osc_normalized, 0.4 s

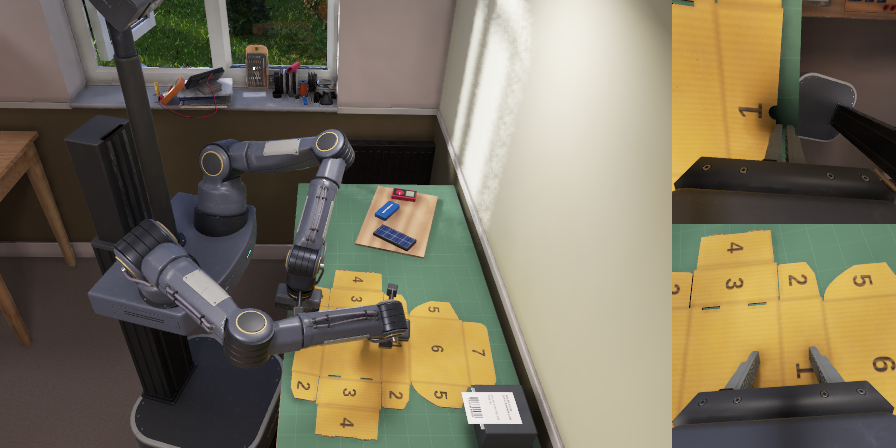R 599 -60 18, -9 50 -86, 98 19 0, 70. L 368 -92 24, -11 -2 -99, -98 -17 11, 5. Base. Camera 688 -942 1078, -19 76 -62, 96 27 2

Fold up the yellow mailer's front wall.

[0.000, 0.000, 0.000, 0.000, 0.000, 0.000, -0.27, 0.141, 0.023, 0.207, 0.065, -0.386, -0.004, 0.85, 0.000, 0.000, 0.000]
